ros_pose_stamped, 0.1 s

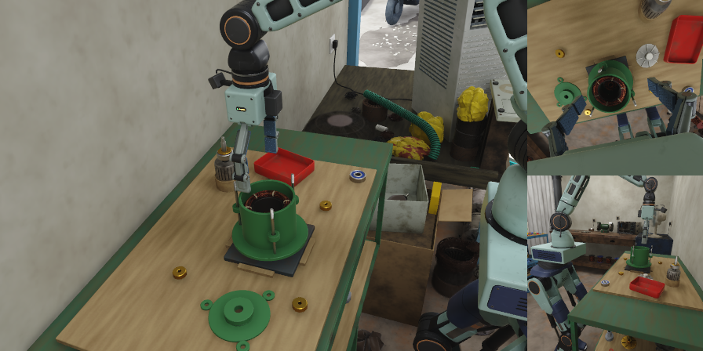R 521 70 189, 1 0 -100, 0 -100 0, 129. Base. Camera 203 735 683, 35 -75 -57, -92 -37 -7
pose: {position: {x: 0.5209, y: 0.0696, z: 0.1886}, orientation: {x: 1.000, y: 0.000, z: 0.003, w: 0.002}}
gripper: {position: 0.1288}
base: {forward: 0.0000, left: 0.0000, turn_left: 0.000}

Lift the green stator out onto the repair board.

pose: {position: {x: 0.5007, y: 0.0892, z: 0.1726}, orientation: {x: 1.000, y: 0.001, z: -0.001, w: 0.000}}
gripper: {position: 0.1284}
